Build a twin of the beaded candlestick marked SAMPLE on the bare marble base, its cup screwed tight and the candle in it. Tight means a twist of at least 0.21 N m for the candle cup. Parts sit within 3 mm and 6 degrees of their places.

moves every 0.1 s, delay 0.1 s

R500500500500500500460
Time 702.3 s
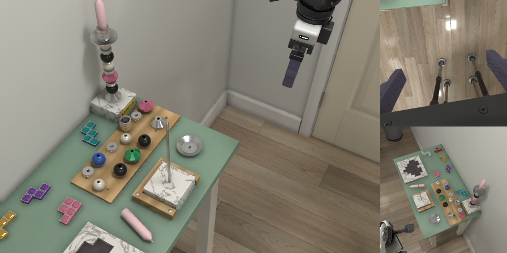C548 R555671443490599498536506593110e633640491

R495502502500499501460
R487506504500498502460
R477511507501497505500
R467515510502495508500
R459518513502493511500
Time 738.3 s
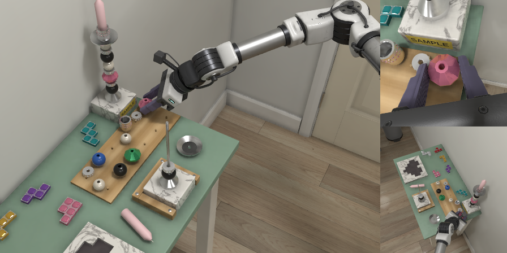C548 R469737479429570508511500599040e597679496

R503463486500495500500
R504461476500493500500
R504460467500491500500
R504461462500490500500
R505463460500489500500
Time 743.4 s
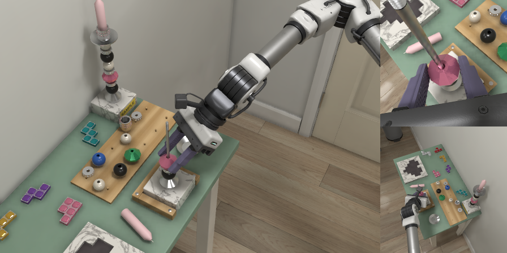C548 R487715413437569466453500588040e591665493

hold
hold
R500500500
hold
R503497502
R509492506
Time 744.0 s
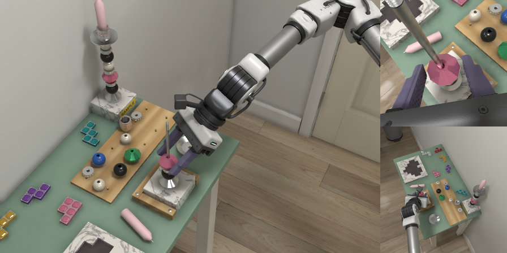C548 R487715413437570466453500588050e591665492

R514488509
R515485512500499501500
R508486516500498501500
R498487521500497500500
R486492524500496500500
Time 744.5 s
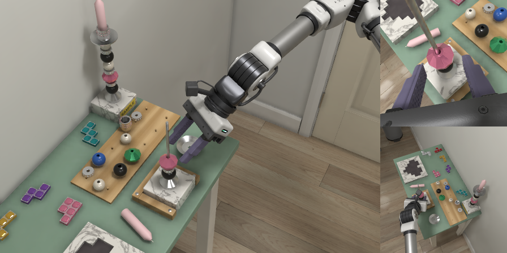C548 R493709418437569465451499587050e600662495

R475497523499495500500
R464503518499494500500
R456509513500493501500
R452516506500492501500
R451520500500492501500
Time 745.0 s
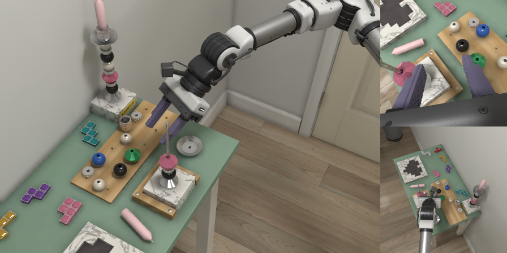C548 R478709429441569459443500582050e593670494

R452522496500492501500
R453523493500493501500
R456523493499494501500
R459521493500494501500
R464519494500495501500
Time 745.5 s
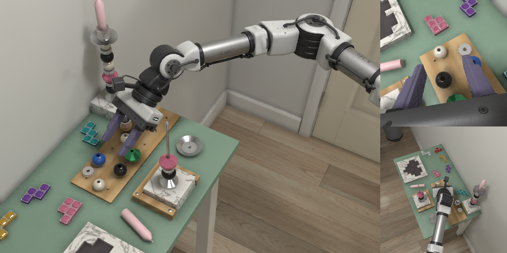C548 R454720427447568450432501573050e571684483

R470515495500497501500
R476512497500498501500
R482508499
R489505499
hold
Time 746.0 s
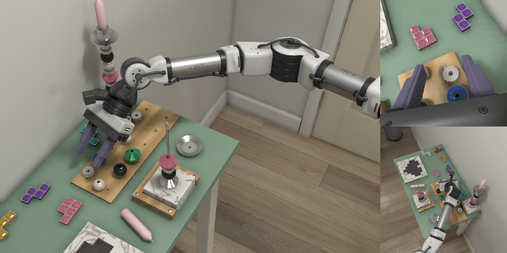C548 R439728425450567446427500568050e558690470

R499500500500500500500
hold
hold
R500506499500500500487
R499512499
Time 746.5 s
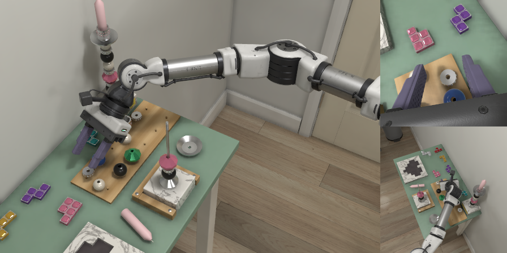C548 R438728425450567446427500568050e557690469

R499518499
R499520499
R500519499
R500515500
R500510500
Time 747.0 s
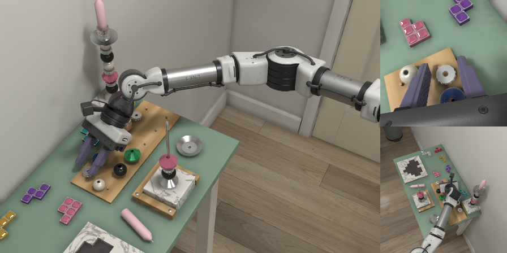C548 R438737424450567446427500568037e556694468

R500506500
R500503500
hold
hold
hold
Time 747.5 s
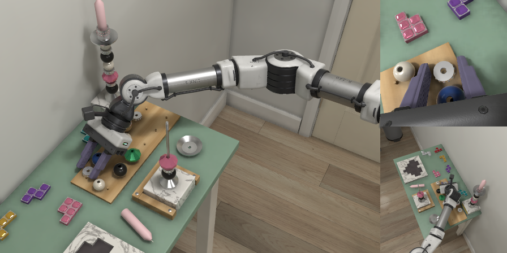C548 R438740424450567446427500568037e557696468

R500500500501500500482
hold
R500500500500500500500
R500500500
hold
hold
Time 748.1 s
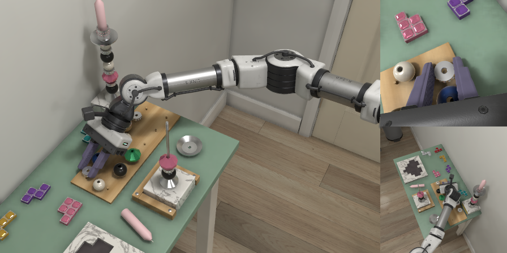C548 R438740424450568446427500568026e556696468

R500495500500500500492
R500485500
R502472500500501500500
R507461500500503500500
R514453500500505500500
R522451501500507500500
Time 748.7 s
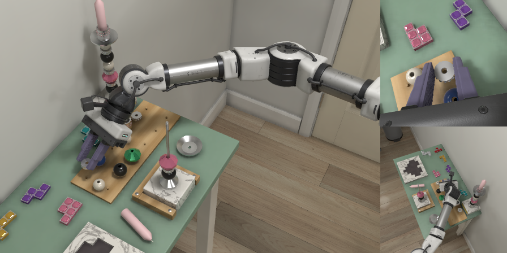C548 R439729424448568447428500570026e558690470

R528452500500509500500
R532453499500509500500
R534454498500509500500
R535456496499510499500
R536458492499510499500
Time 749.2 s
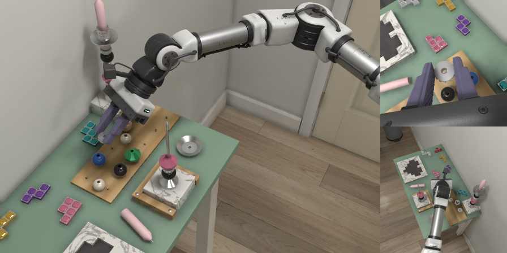C548 R453704424440567457440499580026e572671483

R538460489500509500500
R538464486500509500500
R537469483500508500500
R532474482500506499500e517481501
R527479484500504499500e509495502
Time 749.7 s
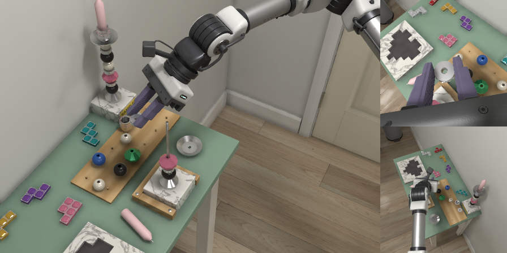C548 R473684418434567467455499589026e587649486

R521485487500503500500e504505504
R515489490500502500500e501505503
R509494493e500503501
R504497497
R501499499500500500500
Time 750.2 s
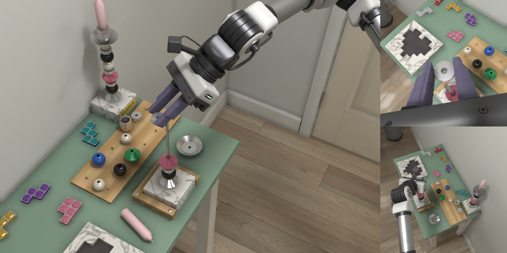C548 R483677412432568471460500592026e590649488

hold
hold
R505501503
R510502505
R510503505
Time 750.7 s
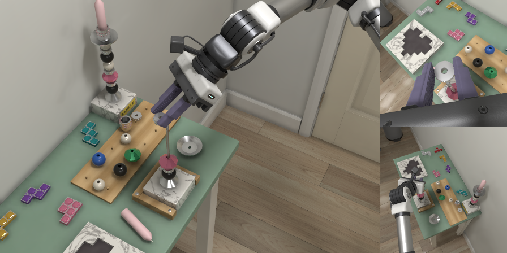C548 R485677412432568471460500592026e590649488

R506504502
R502505501
R500506501
R500506500
R500506500
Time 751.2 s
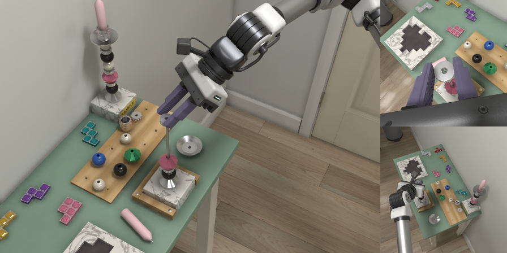C548 R487679413432568471460500592026e593650490

R500504500
R500502500
hold
hold
R500509500
R500520500
